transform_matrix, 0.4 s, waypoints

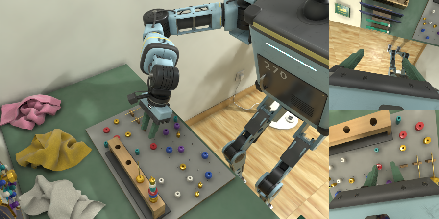R 555 -171 80, 32 0 -95, 0 -100 0, 36. L 356 325 352, 0 0 -100, 0 -100 0, 110. Base. Camera 821 311 743, -40 -57 -72, -82 57 0
right matrix: 0.947 0.003 0.322 0.555 0.002 -1.000 0.004 -0.171 0.322 -0.003 -0.947 0.080; gripper: 0.036
left matrix: 1.000 -0.001 0.000 0.356 -0.001 -1.000 -0.001 0.325 0.000 0.001 -1.000 0.352; gripper: 0.110
base: 0.000 0.000 0.000

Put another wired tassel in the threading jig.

right matrix: 0.986 -0.001 -0.170 0.509 0.001 -1.000 0.015 -0.256 -0.170 -0.015 -0.985 0.074
left matrix: 1.000 -0.001 -0.001 0.356 -0.001 -1.000 -0.001 0.325 -0.001 0.001 -1.000 0.352
